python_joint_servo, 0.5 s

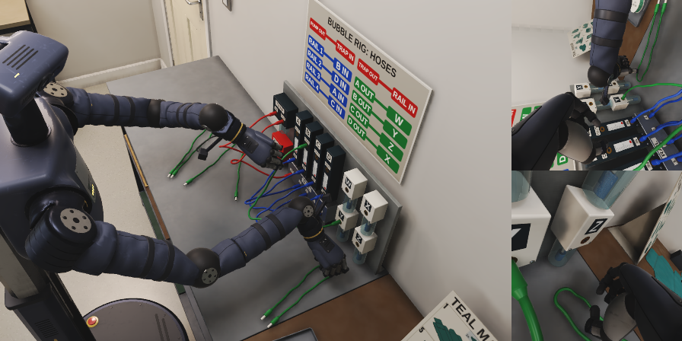R joints 47 6 -26 50 -14 -85 78, 686 -255 40, 0 -1 -100, 48 -88 0, 9, tips 17 30 106, 18 65 108, 6 43 74, -10 41 66, -21 39 60. L joints 58 17 -54 104 31 -70 -28, 611 -21 286, 72 15 -68, -21 98 0, 11, tips 15 -28 124, 15 -66 125, 6 -43 74, -10 -40 66, -21 -39 59. Torso joints 790. Base. Camera 230 -844 1157, 26 66 -71, 93 -36 0
right.servo_j([0.818, 0.097, -0.459, 0.878, -0.243, -1.481, 1.368])
right.gripper.move(0.009)
right.move_thumb(0.017, 0.030, 0.106)
right.move_index(0.018, 0.065, 0.108)
right.move_middle(0.006, 0.043, 0.074)
right.move_ring(-0.010, 0.041, 0.066)
right.move_little(-0.021, 0.039, 0.060)
left.servo_j([1.008, 0.299, -0.949, 1.812, 0.537, -1.225, -0.484])
left.gripper.move(0.011)
left.move_thumb(0.015, -0.028, 0.124)
left.move_index(0.015, -0.066, 0.125)
left.move_middle(0.006, -0.043, 0.074)
left.move_ring(-0.010, -0.040, 0.066)
left.move_little(-0.021, -0.039, 0.059)
torso.move(0.790)
base.move(0.000, 0.000, 0.000)

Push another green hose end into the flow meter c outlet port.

right.servo_j([0.843, 0.066, -0.464, 0.680, -0.261, -1.327, 1.422])
right.gripper.move(0.007)
right.move_thumb(0.017, 0.031, 0.107)
right.move_index(0.017, 0.063, 0.108)
right.move_ring(-0.010, 0.040, 0.066)
left.servo_j([1.008, 0.299, -0.949, 1.813, 0.537, -1.225, -0.484])
left.move_thumb(0.015, -0.028, 0.125)
left.move_middle(0.006, -0.044, 0.074)
left.move_little(-0.022, -0.040, 0.058)
